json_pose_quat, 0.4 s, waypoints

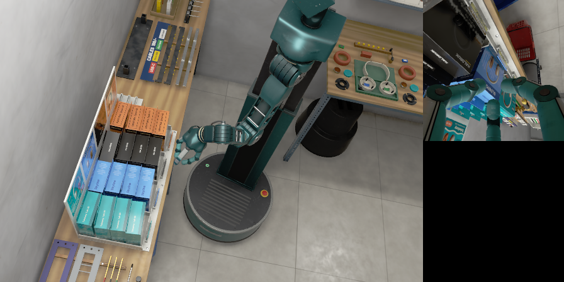R 391 -223 210, 44 -27 -86, 61 79 6, 24, tips 0 -20 153, 18 10 152, -18 10 152. Base. Camera 1099 7 1594, -52 -10 -85, -42 90 15
{"arm": {"position": [0.391, -0.223, 0.210], "rotation": [0.261, 0.321, 0.909, -0.057], "gripper": 0.024, "thumb": [0.000, -0.020, 0.153], "index": [0.018, 0.010, 0.152], "middle": [-0.018, 0.010, 0.152]}, "base": [0.000, 0.000, 0.000]}

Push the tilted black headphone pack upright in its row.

{"arm": {"position": [0.418, -0.276, 0.217], "rotation": [0.203, 0.152, 0.961, -0.107], "gripper": 0.025, "thumb": [0.000, -0.021, 0.152], "index": [0.018, 0.011, 0.152], "middle": [-0.018, 0.011, 0.152]}, "base": [0.002, 0.000, 0.000]}
